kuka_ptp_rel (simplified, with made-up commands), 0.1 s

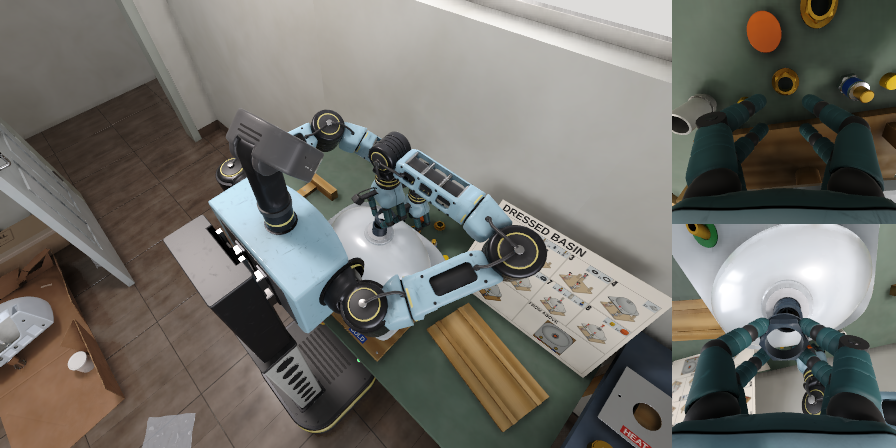R joints 107 32 -80 124 -68 98 -160, 312 -58 301, 1 0 -100, 27 96 0, 28, tips 20 -21 130, 19 23 131, -19 23 131, -19 -23 131. L joints 95 0 -119 69 -74 66 -35, 491 -26 65, -1 1 -100, -17 -99 -1, 36, tips 19 26 131, 19 -26 131, -19 -26 131, -19 26 131. Torso joints 669. Base. Camera -101 -405 1013, 34 48 -81, 75 -66 -7

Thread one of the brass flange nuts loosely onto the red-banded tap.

R: PTP_REL {A1 -0.17, A2 0.03, A3 -0.06, A4 0.17, A5 -0.04, A6 -0.04, A7 -0.11}
R: GRIP(13.0)
L: PTP_REL {A1 -0.08, A2 -0.03, A3 0.00, A4 -0.15, A5 -0.02, A6 0.00, A7 -0.09}
L: GRIP(36.5)
